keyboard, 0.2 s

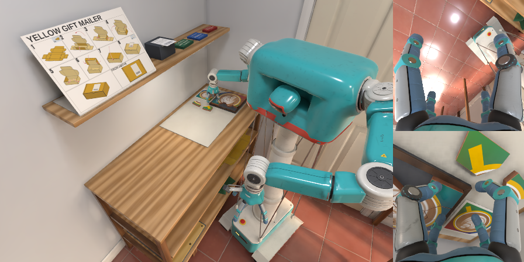R 78 918 1397, -3 99 15, -66 -13 74, 71, tips 0 -42 123, 42 0 123, 0 42 123, -43 0 123. L 159 755 420, 0 100 0, -64 0 77, 126, tips 0 73 123, 73 0 123, 0 -73 123, -73 0 123. Base. Camera 1797, -3 66 75, 100 5 0

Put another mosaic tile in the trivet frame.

R> a54 f6 w4 k4 e7 z2
